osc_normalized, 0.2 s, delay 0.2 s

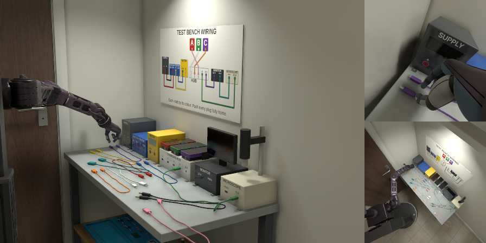R 595 -502 43, 29 9 -95, 27 -96 0, 5, tips 13 26 103, 13 50 104, 6 37 61, -8 34 55, -18 33 50. Base. Camera -1420 -326 523, 95 -25 -19, -25 -97 0

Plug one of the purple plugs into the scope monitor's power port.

[0.003, 0.003, -0.065, 0.000, 0.000, 0.000, 0.73, 0.000, 0.000, 0.000, 0.000, 0.000, 0.000, 0.000, 0.000, 0.000, 0.000, 0.000, 0.000, 0.000, 0.000, 0.000, 0.000, 0.000, 0.000]
